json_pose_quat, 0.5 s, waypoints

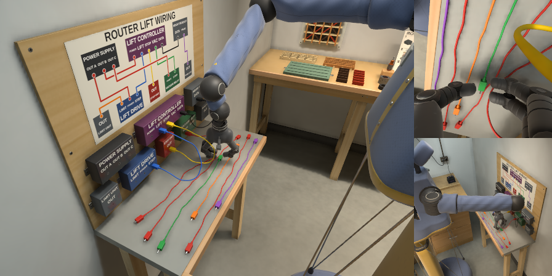R 649 -162 32, 5 -21 -98, 96 27 -1, 24, tips 0 -24 159, 15 22 160, -15 23 160. Base. Camera 335 681 768, 33 -74 -58, -91 -40 0
{"arm": {"position": [0.649, -0.162, 0.032], "rotation": [0.083, 0.603, 0.791, -0.067], "gripper": 0.024, "thumb": [0.000, -0.024, 0.159], "index": [0.015, 0.022, 0.160], "middle": [-0.015, 0.023, 0.160]}, "base": [0.000, 0.000, 0.000]}

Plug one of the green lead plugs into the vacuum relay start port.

{"arm": {"position": [0.653, -0.165, 0.032], "rotation": [0.084, 0.602, 0.791, -0.066]}, "base": [0.000, 0.000, -0.001]}
